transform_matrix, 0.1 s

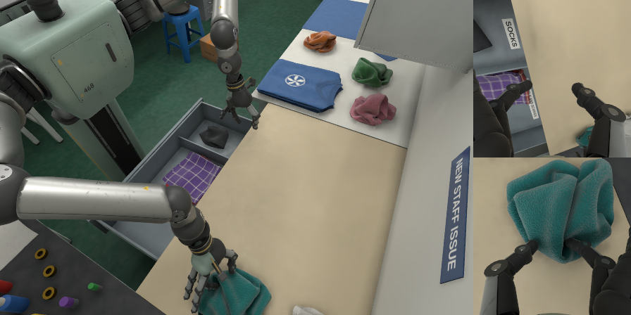R 700 -270 833, 39 -15 -91, -35 -94 0, 41, tips 0 -30 145, 23 102 129, 0 28 146, -23 103 129. L 523 204 922, 25 -4 -97, 95 -17 26, 59, tips 0 39 145, 23 -103 129, 0 -37 146, -23 -103 129. Base. Camera 832 -357 1592, -32 49 -81, 87 49 -4
right matrix: 0.852 -0.349 0.389 0.700 -0.316 -0.937 -0.149 -0.270 0.416 0.004 -0.909 0.833; gripper: 0.041; thumb: 0.000 -0.030 0.145; index: 0.023 0.102 0.129; middle: 0.000 0.028 0.146; ring: -0.023 0.103 0.129
left matrix: 0.173 0.952 0.252 0.523 0.985 -0.169 -0.040 0.204 0.004 0.256 -0.967 0.922; gripper: 0.059; thumb: 0.000 0.039 0.145; index: 0.023 -0.103 0.129; middle: 0.000 -0.037 0.146; ring: -0.023 -0.103 0.129
base: 0.000 0.000 0.000

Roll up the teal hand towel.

right gripper: 0.032; thumb: 0.000 -0.025 0.145; middle: 0.000 0.023 0.146; ring: -0.023 0.102 0.130
left matrix: 0.173 0.952 0.252 0.523 0.985 -0.169 -0.041 0.204 0.004 0.255 -0.967 0.922; index: 0.023 -0.102 0.129; middle: 0.000 -0.038 0.146; ring: -0.023 -0.103 0.130
